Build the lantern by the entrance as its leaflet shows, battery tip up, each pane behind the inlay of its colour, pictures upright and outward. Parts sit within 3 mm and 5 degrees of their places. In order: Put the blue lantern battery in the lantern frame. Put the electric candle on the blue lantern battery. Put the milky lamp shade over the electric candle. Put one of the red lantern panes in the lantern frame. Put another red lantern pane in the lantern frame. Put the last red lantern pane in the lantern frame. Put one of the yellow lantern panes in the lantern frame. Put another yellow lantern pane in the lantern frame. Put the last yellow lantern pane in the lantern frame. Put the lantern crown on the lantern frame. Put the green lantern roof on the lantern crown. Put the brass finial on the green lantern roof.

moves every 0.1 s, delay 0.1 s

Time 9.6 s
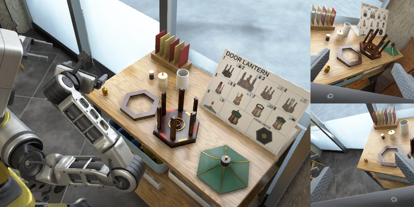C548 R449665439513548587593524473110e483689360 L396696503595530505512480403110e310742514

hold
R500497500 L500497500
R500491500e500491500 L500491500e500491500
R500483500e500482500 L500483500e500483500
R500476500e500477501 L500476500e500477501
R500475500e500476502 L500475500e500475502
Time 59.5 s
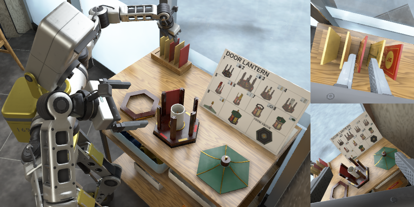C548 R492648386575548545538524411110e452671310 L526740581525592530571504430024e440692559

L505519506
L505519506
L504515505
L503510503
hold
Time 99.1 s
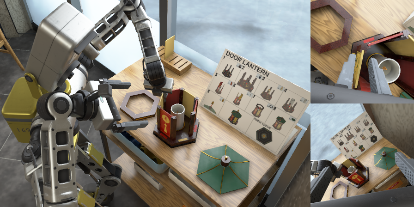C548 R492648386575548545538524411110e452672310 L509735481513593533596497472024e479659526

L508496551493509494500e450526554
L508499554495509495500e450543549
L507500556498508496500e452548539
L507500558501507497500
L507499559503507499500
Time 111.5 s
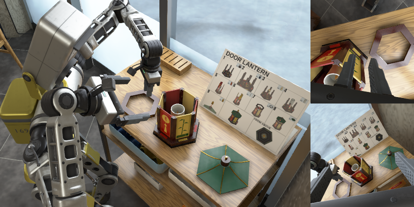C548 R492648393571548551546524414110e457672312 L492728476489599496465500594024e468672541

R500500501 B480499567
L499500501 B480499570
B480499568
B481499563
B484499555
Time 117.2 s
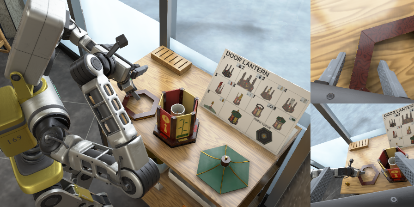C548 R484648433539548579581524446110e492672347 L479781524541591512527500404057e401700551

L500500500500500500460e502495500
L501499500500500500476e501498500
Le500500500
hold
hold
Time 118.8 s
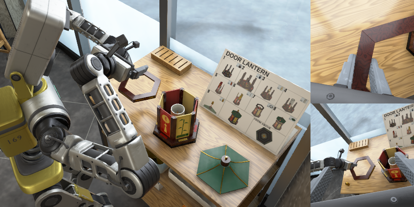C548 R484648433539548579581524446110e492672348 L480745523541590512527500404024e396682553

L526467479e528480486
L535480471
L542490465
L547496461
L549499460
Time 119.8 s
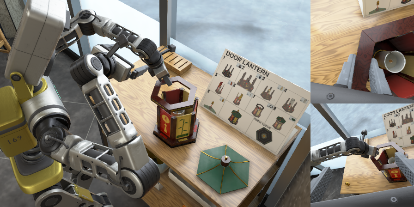C548 R484648433539548579580524446110e492672348 L519730491540591512527500404024e436677523

L504511497
L501507500
hold
hold
hold
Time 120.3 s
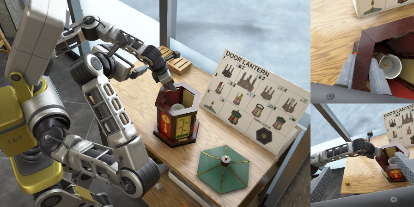C548 R484648433539548579581524446110e492672348 L522735489541591512527500404024e438679520

L500501500
L500503500
L500507500
L499509499
L499508499
L500505500
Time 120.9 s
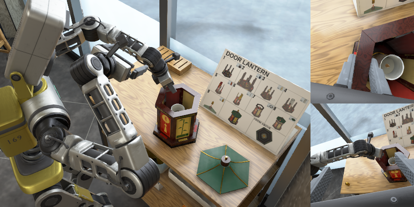C548 R484648433539548579581524446110e492672348 L522738488541591512527500404024e438681520

L500503501
L500501500
hold
hold
L500500500499500500506
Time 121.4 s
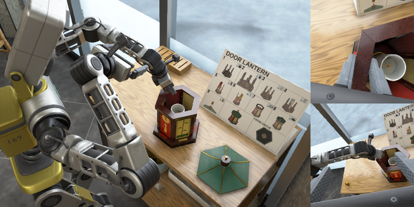C548 R484648433539548579581524446110e492672348 L522739488541591512527500404024e438681520

hold
L500500500500500500516
hold
L500500500
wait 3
R504505499497501501500 L500494500
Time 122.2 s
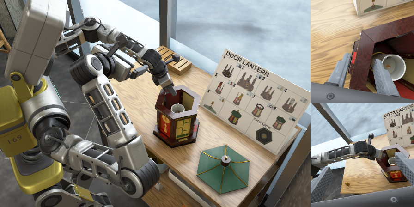C548 R484648433539548579581524446110e492672348 L522739488541591511527500404041e438682520

R509513497493501502496 L499487501
R517524494487503503500 L497478506500499500500e495484503
R525534492483504505496 L493472511500499500505e491482508
R531541490480505505500 L488468520500499500500
R535546488479506505496 L483468527500498500504
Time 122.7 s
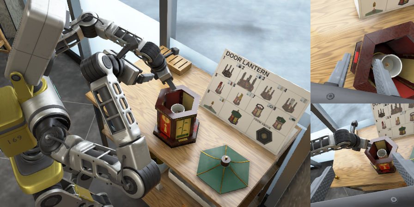C548 R491658431539563567577518439102e493673348 L520730491541590512527500404046e436676522

R536548488481506504500 L480470533500497500500
R537547488483506503496 L478472535500497501504
R537546489486506502500 L477472535500497501500
R536545490489505502496 L477472535500497500504
R536545490492504501500 L478472536500498500500
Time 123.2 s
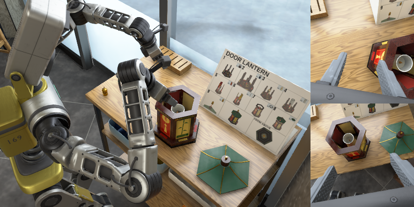C548 R511683425539584538569501428094e494681347 L509714508540591514532500405054e423669534

R537545490494504500496 L478473536500498501500
R537545491497504500500 L480476532500497501500
R537544492498504501496 L483478527500497500503
R537544492499503501500e496510492 L488485519
R537544493501502500495 L492491512
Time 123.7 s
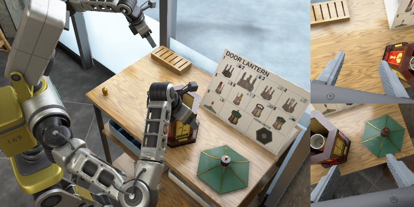C548 R531708419539588526564494423082e492690342 L498700526540591515536500407061e410665542

R537544492502503501500 L497496506
R537544492501503501496
R537543494501502501500
R536543494502502502497
R534542495502502502500
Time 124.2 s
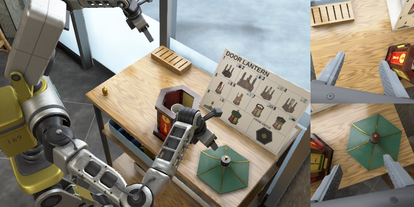C548 R551733415537589525561497421073e492696342 L496697530539591516537500407061e408664543

R530541497501502502500
R524534500500502502500
R518526502
R511517503
R505510502
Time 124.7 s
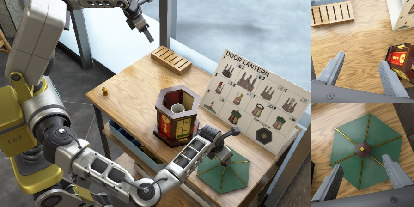C548 R566753413534591524558500419070e495703350 L496698530539591516537500407061e408664543

R502503502
hold
hold
hold
R502503501
R503507502
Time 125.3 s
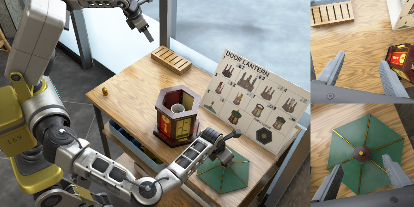C548 R567756414534591524558500419070e496704351 L496698529539591516537500407061e408664543

R505513504
R508518506
R509521506
R508521506
R506516504
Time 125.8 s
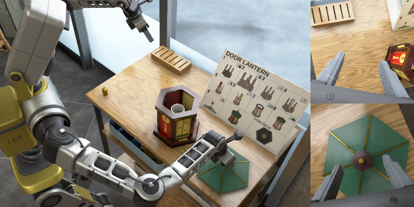C548 R570764416534591525558500419070e497707355 L496698530539591516537500407061e408664543

R504511503
hold
hold
hold
R500500500500500500460
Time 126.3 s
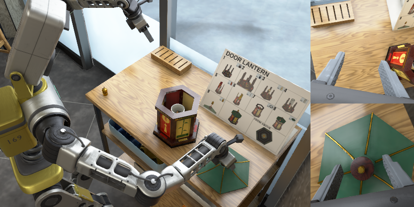C548 R572769418534591525558500419070e498709359 L496698529539591516537500407061e408664543

R500500500500500500460
R500500500500500500460
R500500500500500500465
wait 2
R500495500
R500489501
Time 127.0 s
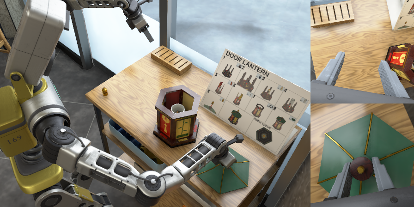C548 R572769418534591524558500419035e498709359 L496698530539591516537500407061e408664543

R499475503 L499500500
R496462505e502483495
R494450506
R493444508
R493441509
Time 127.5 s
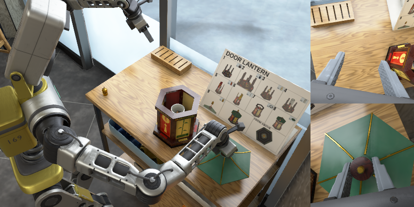C548 R570751420534591524558500419035e499703357 L496698530539591516537500407061e408664543

R491440511
R489442513
R487448516
R481460523
R474472531
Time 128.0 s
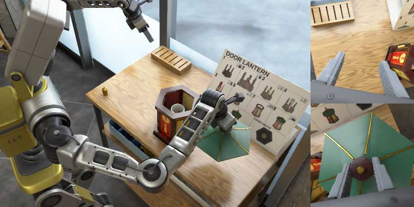C548 R564721427534591524558500419035e501693360 L496698529539591516537500407061e408664543

R468484538500501500500
R464492543
R461496546
R461496546
R461497546e504495529
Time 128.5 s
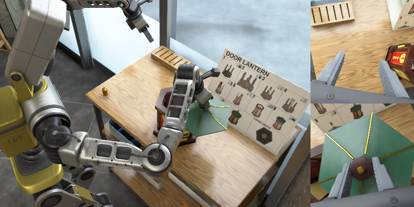C548 R546715449535591524557500418035e504690370 L496698530539591516537500407061e408664543

R463498544501500500500e503494532
R468501538e502498531
R474505530e500500525
R483509519 Le500499498
R492511509
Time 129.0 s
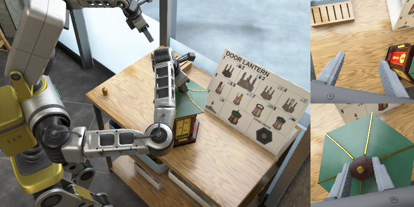C548 R528717469535591524557500418035e506688387 L496698530539591516537500407061e408664544

R497507503
R499507500
hold
hold
hold
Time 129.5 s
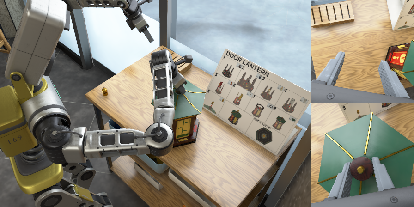C548 R527720471535591524557500418035e505690388 L496698530539591516537500407061e407664543

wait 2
R499500500
R498501500
R498504500
R499506500
R499506500
R499504500
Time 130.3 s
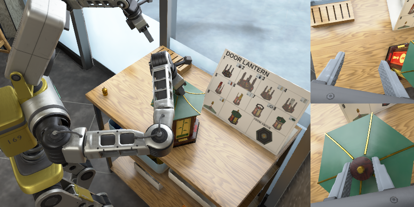C548 R527722471534591524557500418035e506691388 L496698530539591516537500407061e407664543

hold
R500500500
hold
hold
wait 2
R500500500500500500516
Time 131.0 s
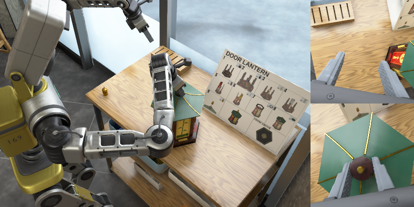C548 R527724471535591524557500418035e506691388 L496698530539591516537500407061e407664543

hold
hold
hold
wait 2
R500495499 L496504500500501500500
R500487499 L490510499500502500500
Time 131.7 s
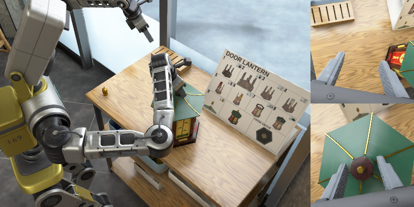C548 R527723471535591524557500418051e506691388 L496698529539591516537500407061e407664543

R500477499 L480519500500505501500
R502470497 L471526500500508501500
R507471489500499500500 L463534500499509501500
R512476480500498500500 L458539499499510501500
R519486471500497500500 L457540498500511501500
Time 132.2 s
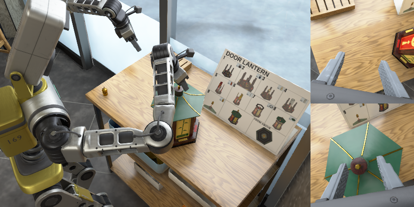C548 R529710467534591525558500419051e505686387 L481712529540591510525500403061e395670550

R523495465500497500500 L457540498500511501500
R525502461500497500500 L457540499499511501500
R525504460500496500500 L457540499499511500500
R525504460500496500500 L457540499500511500500
R525505460500496500500 L457539499500511500500
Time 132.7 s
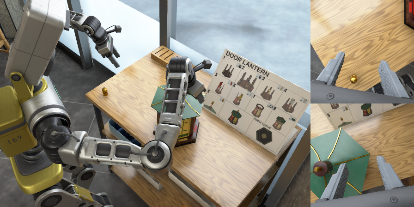C548 R542709447533591527563500423051e504687371 L457734529541591502504500400061e371683555

R525506460499496500500 L457540499500511500500
R524506461499497500500 L458540499500511500500
R522505465500497500500 L463539498499510500500
R520504470500497500500 L469537498499509500500
R514503479 L480532499500506500500
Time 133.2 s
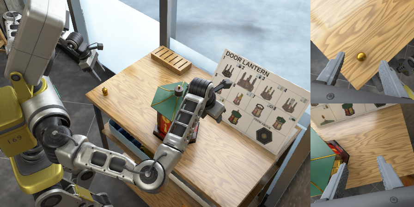C548 R554712427530591529569500427051e500690357 L435755528541591493484500401061e345692550

R508502487500499499500 L490526499500504500500
R504501494 L498517499
R501501498500500500500 L502510499
hold
hold
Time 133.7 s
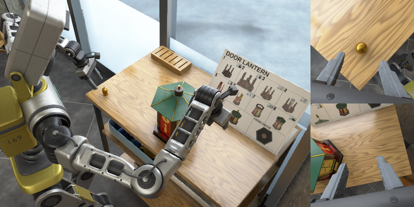C548 R558712422530590530570500428051e499690354 L432766527541591491478500402061e343693548

L500500500
hold
L501501500
L502504500
L504508500
L508515500
L511521499
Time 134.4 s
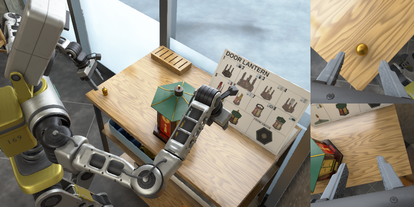C548 R558712422530591530570500428051e499690354 L433768527541591491479500402061e345693549

L512524498e524504509
L511523498e524503508
L508518498e517504505
L505512498e512503503
L503506499
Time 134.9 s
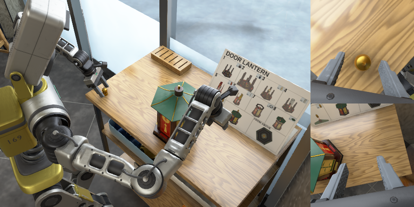C548 R558713422530591530570500428051e499690354 L439779526541591491479500402061e356696553

hold
hold
L499500500500500499460
L499500500500500499460
L500500500500500500464
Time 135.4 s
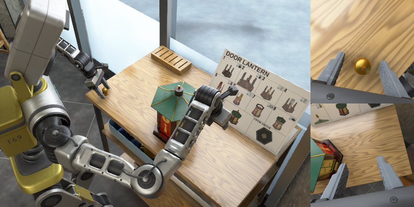C548 R558712422530591530570500428051e499690354 L439781526541591491479500402052e358696554

hold
hold
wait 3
L501496500
L502491499
L508482495
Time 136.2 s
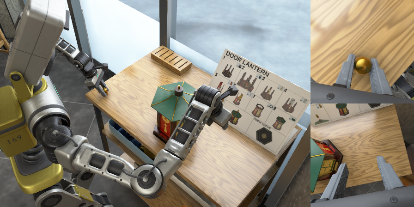C548 R558712422530591530570500428051e499690354 L439780526541591491479500402026e358696554

L516475490500499500500
L526470484
L533467479500498500500
L537465476e544490505
L539465476500498500500e547486502
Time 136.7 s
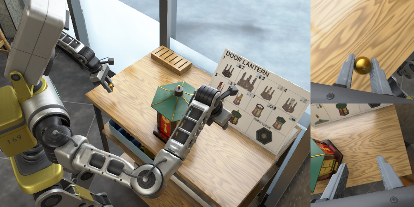C548 R558712422530591530570500428051e499690354 L450767519542591492480500402026e367694555

L540465476e548484499
L539466475500499500500
L539466475500498500500
L539466475500498499500
L539465476500498499500
